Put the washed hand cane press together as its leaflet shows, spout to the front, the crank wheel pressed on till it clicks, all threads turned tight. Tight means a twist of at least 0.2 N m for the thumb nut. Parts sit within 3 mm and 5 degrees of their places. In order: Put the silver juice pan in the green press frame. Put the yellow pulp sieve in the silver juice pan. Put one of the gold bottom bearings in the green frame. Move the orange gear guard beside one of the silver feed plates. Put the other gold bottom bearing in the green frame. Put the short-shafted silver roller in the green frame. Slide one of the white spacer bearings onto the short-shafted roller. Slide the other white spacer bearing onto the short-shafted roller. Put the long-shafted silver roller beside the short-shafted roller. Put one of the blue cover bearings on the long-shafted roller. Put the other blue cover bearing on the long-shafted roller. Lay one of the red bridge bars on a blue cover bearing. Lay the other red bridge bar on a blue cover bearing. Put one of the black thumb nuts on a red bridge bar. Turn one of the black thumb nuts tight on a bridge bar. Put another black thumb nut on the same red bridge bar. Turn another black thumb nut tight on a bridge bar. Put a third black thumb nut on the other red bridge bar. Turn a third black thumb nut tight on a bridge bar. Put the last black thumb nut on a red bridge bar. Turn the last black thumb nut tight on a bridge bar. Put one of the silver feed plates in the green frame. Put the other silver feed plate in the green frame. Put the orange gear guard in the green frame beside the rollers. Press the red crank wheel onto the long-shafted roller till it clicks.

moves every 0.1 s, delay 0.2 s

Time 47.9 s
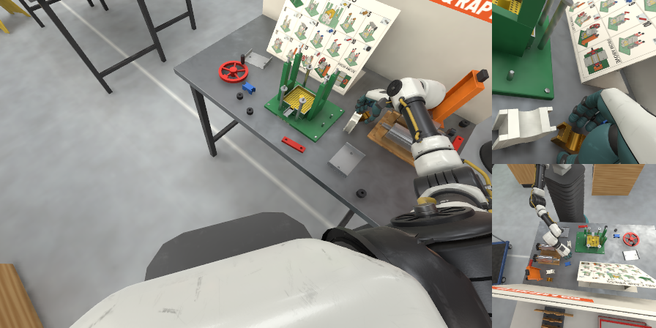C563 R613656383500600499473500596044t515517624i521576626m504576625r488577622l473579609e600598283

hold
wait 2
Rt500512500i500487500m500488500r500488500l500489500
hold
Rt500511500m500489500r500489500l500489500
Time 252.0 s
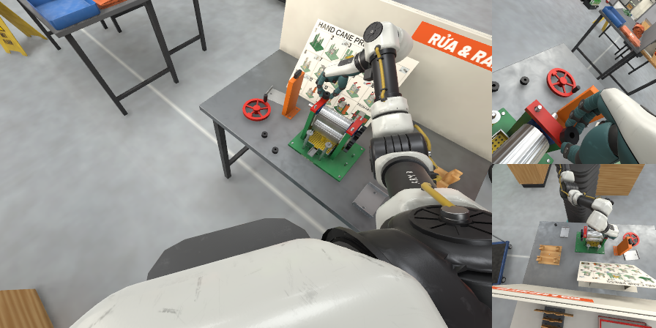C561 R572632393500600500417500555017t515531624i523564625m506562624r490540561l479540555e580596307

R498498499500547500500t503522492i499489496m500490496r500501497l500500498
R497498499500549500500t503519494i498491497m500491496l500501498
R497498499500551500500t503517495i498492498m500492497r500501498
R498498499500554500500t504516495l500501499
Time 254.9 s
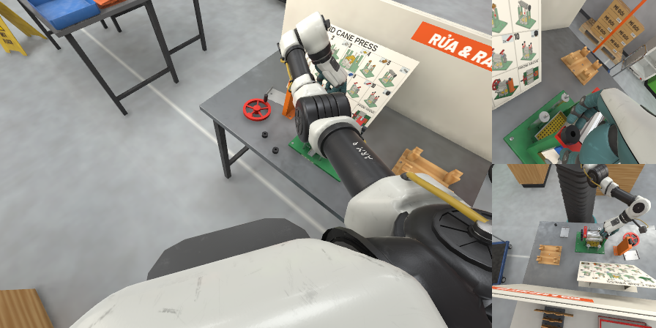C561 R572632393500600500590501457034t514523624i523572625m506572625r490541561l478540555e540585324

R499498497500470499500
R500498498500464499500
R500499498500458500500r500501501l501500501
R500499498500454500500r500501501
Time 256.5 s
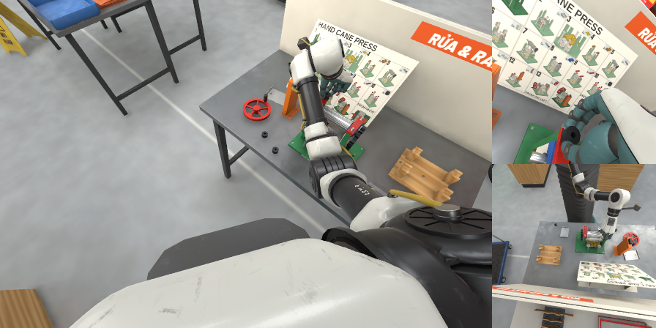C561 R572632393500600500582500557017t515532624i524563625m506565625r491540563l479539557e552612303

R500498498500535500500t506522491m500486494r500500497l500500498
R500498497500524500500t508524491i498490497m500485494l500500498
R500497497500510500500t509522492m499485494r499501497l500501498
hold
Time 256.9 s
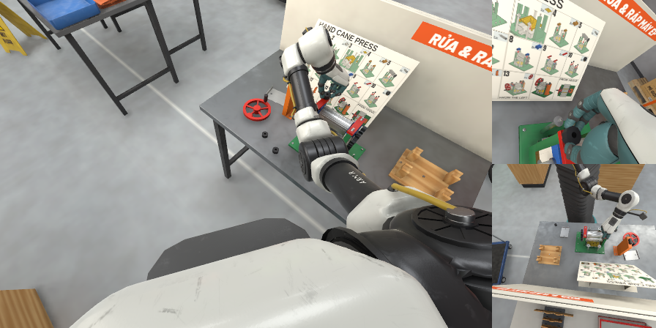C561 R572632393500600501599500513016t510533623i524562624m506566625r491540560l479539554e545605310

Rt510521492i497492497m499486494l500501498
R499498497499501500500t510519493i497493497m500487495r500501499
R500498497499511500500l500501498
R500498497500524500500t511519493r500501499
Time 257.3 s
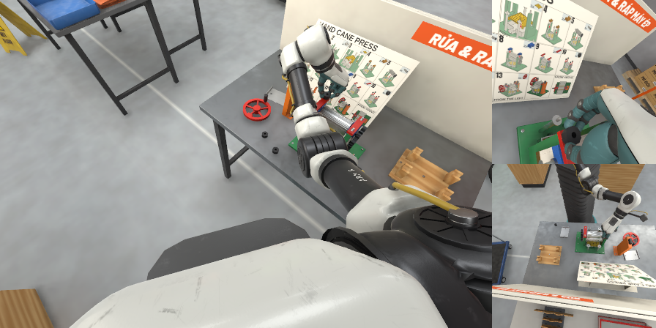C561 R572632393500600501600500509016t510533623i525562625m506566625r490541557l479541552e544604312

R499498497500531500500t511520493i497492498r500501499
R499498497499532500500t512522492i497491497m499486494r500501499
R499498496499523500500
hold
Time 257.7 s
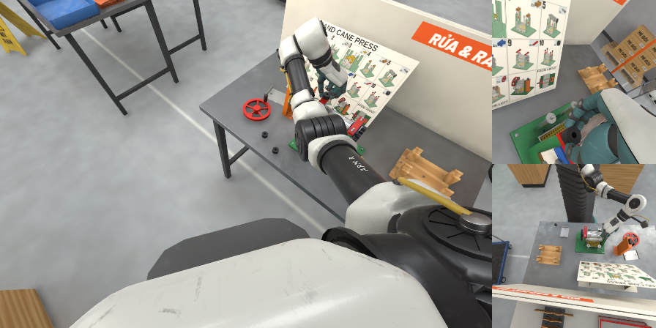C561 R572632393500600501597500475017t509532623i525562624m507566625r490542556l478541551e541596318

Rt515521492m499488495r499501500
hold
Rt513519494i498490497m499490496r500501500
Rt505508498i499496499m499496499
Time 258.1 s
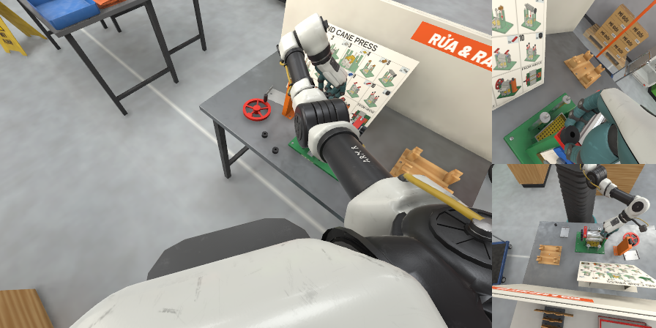C561 R572632393500600500592500462017t511532623i524564625m507565625r490543556l478542551e540588322

Rt499499500i500501500m500501500r501499500
Rt500497500i500503500m500503500r500499500
Rt500495500i500504500m501505500
Rt503491500i500507500m500507500r500498502l500499503
Rt504493501i499506500m500504500r500498506
Ri499503500m499501500r500499506l501498506
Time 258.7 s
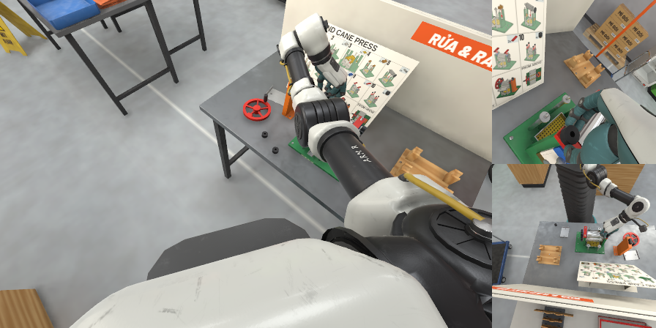C561 R572632393500600500592500461025t510528623i524567625m507569625r490542556l478541551e540588322

Rt503499500r500500504l500499504
Rt502500500r500500502l500500502
Rr500500502l500500502
hold
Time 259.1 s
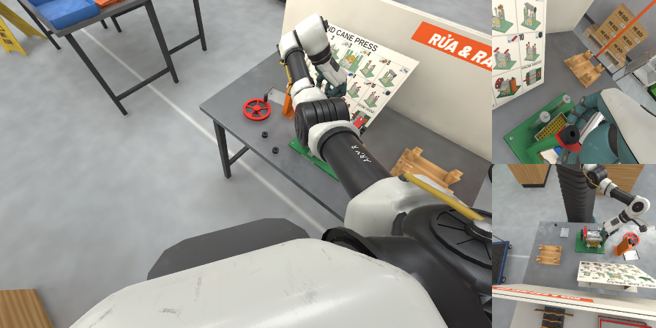C561 R572632393500600500592500461034t514523624i523572625m506571625r490540562l478540557e540588322

Rr500500502
R499497499r500500502l500500502
R499486499
R499474498t500495500i500504500m500505500
R496473496501494500500i500505500
R492480493500485500500l501500500
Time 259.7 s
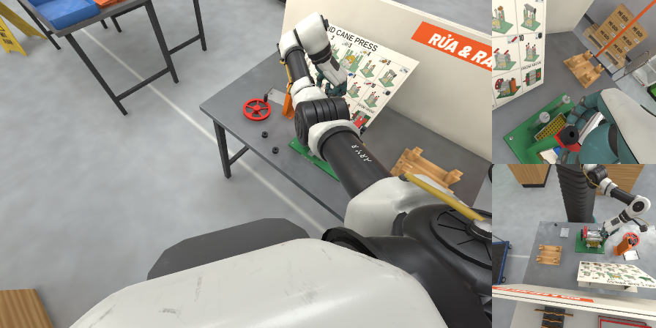C561 R572630393500600500592500461034t515522624i523571625m506571625r490540565l478539559e540587323

R489488491500478500500
R487493490500474500500
R486497489500473500500
R486499490500472500500
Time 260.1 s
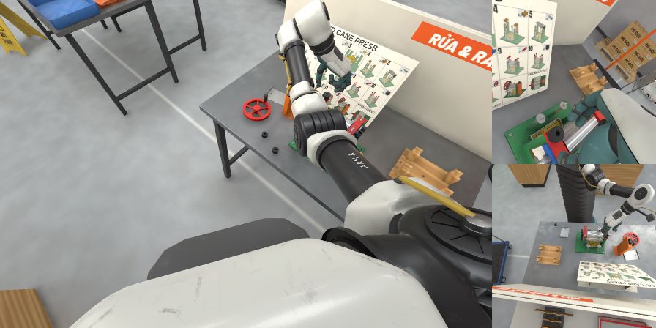C561 R569622391500600501598501480043t515518624i523576625m506576625r490540566l479540559e540595318

R486501490500471499500
R486502490500471499500
R486502490500472500500
R486502490500472500500
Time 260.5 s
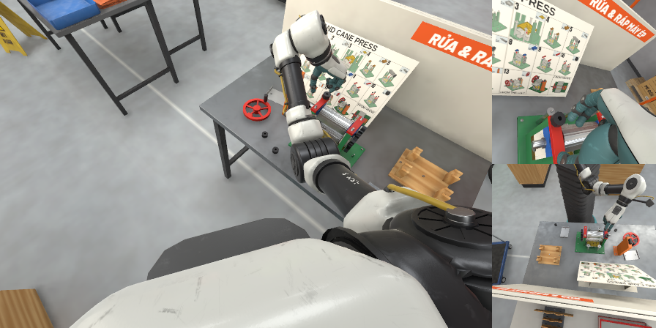C561 R563622387500600500597500523044t515518624i523576625m506576625r490540566l479540559e540607309

R486504489500472500500
R486504490500472500500
R486505490500472500500
R486505490500472500500
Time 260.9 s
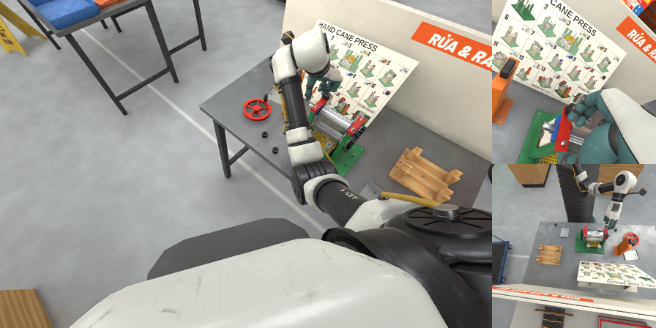C561 R558624383500600500579500561044t515518624i523576625m506576625r490540566l479540559e542616299

R486506490500472500500
R486507490500472500500
R486508490500471501500
R486508490500471501500
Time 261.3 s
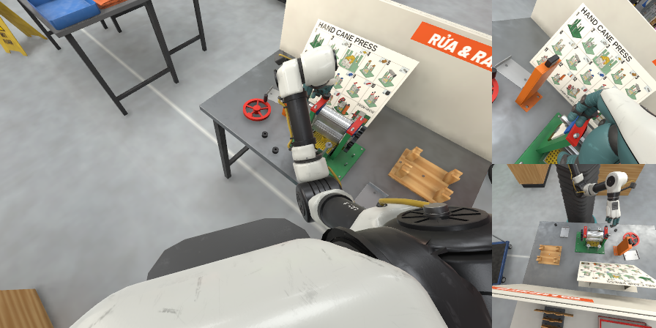C561 R552627380501600500546500589044t515518624i523576625m506576625r490540566l479540559e546621291

R486509490500472500500
R486511490500473500500
R486512490500472501500
R486513490500472501500
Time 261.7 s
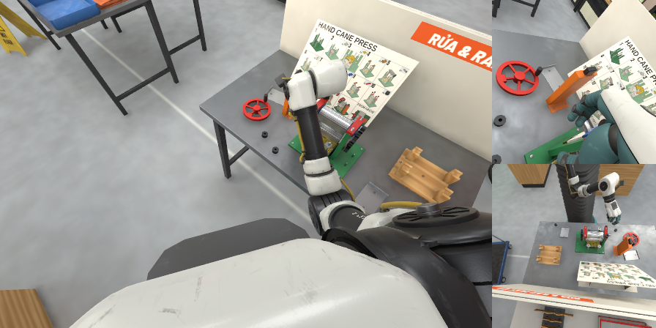C561 R546631376501600500503500600044t515518624i523576625m506576625r490540566l479540559e553624284

R487515490500472501500
R486517490500472500500
R486520491500472500500
R486523491500472501500
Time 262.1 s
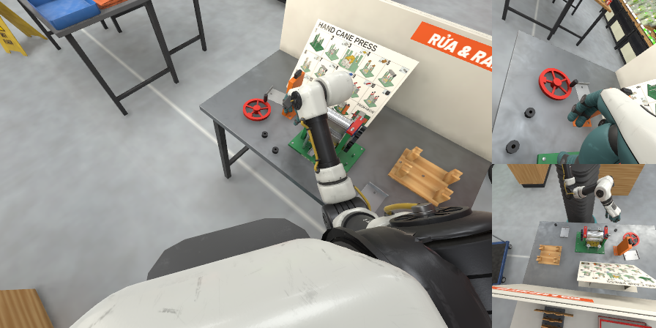C561 R540638372500600500461500592044t515518624i523576625m506576625r490540566l479540559e562625280

R487530491500472501500
R487537491500473500500
R490539493500480500500
R493537496500489500500
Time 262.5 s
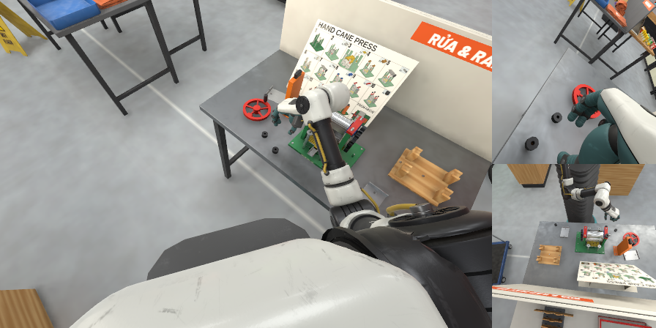C561 R534649368500600500426500568044t515518624i523576625m506576625r490540566l479540559e565624278

R496525497500495500500
hold
R500499499
hold
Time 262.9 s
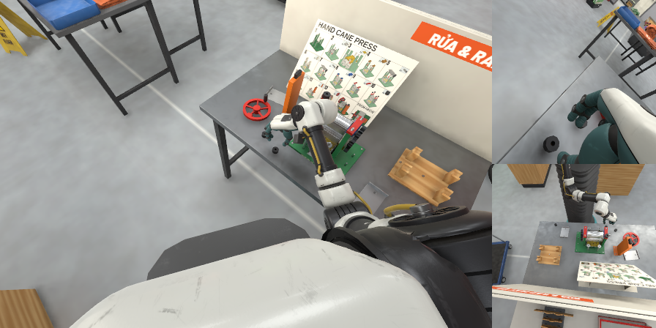C561 R531664366500600500414500551044t515518624i523576625m506576625r490540566l479540559e561626277

hold
hold
R499499500
R499499501
hold
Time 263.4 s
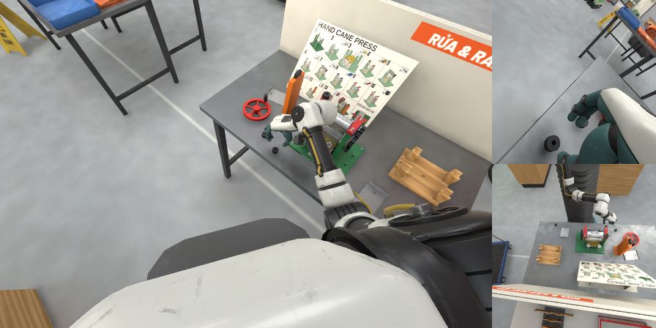C561 R531665366500600500414500551044t515518624i523576625m506576625r490540566l479540559e561626277

hold
R500508498
R500518498
R499523498
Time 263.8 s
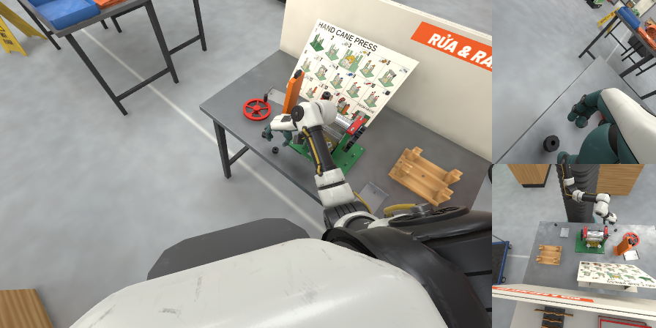C561 R531665366500600500414500551044t515518624i523576625m506576625r490540566l479540559e561626278

R499524499
R499522499500501500500
R499517499
R499508499
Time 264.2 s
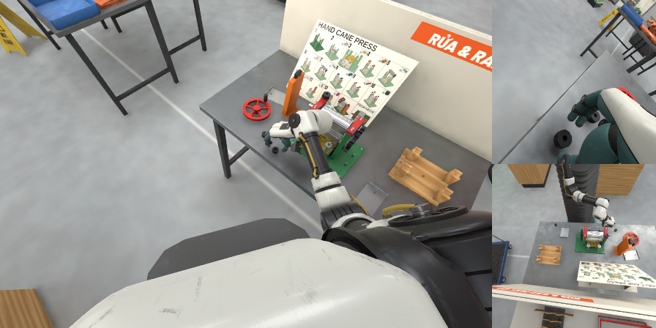C561 R531676366500600500414500551044t515518624i523576625m506576625r490540566l479540559e559626277

hold
hold
Rt500506500i500495500m500495500
Rt500512500i500489500m500488500
Ri500489500
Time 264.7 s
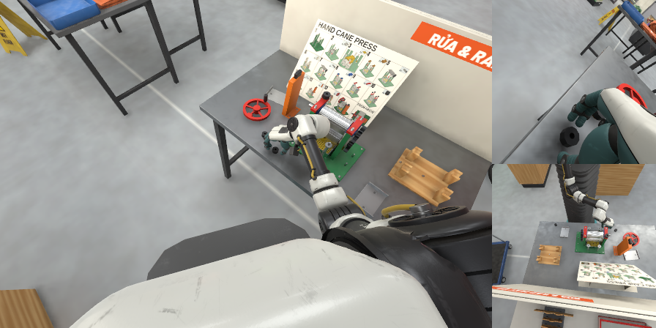C561 R531680366500600500414500552043t515518624i523576625m506576625r490540566l479540559e558627277

R500499499t500509500i500490500m500493500
Rt501509498i500496499m500496498r500500499l500500499
Rt503524491i499490496m499489495r500500497l500500498
Rt505536482i498483493m499482491l500500497
